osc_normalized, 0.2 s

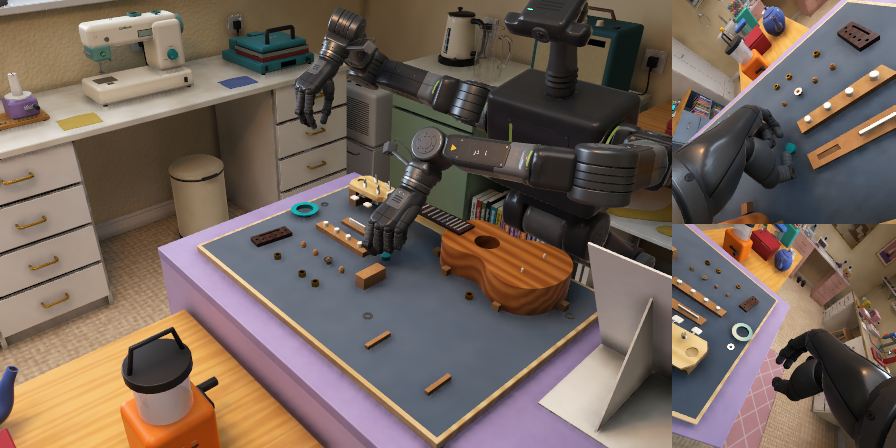R 423 -386 178, 0 0 -100, 100 0 0, 20, tips 15 29 125, 24 64 126, 6 64 125, -10 40 66, -21 39 60. L 533 -36 32, 0 0 -100, -100 0 0, 13, tips 17 -28 106, 18 -67 107, 6 -44 75, -10 -40 66, -22 -39 60. Base. Camera 1246 668 686, -55 -66 -51, -77 64 -1

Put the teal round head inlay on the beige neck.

[0.000, 0.000, 0.000, 0.000, 0.000, 0.000, 0.59, 0.000, 0.000, 0.000, 0.000, 0.000, 0.000, 0.000, 0.000, 0.000, 0.000, 0.000, 0.000, 0.000, 0.000, 0.000, 0.003, 0.000, -0.059, 0.000, 0.000, 0.000, 0.73, 0.000, 0.000, 0.000, 0.000, 0.000, 0.000, 0.000, 0.000, 0.000, 0.000, 0.000, 0.000, 0.000, 0.000, 0.000, 0.000, 0.000, 0.000]
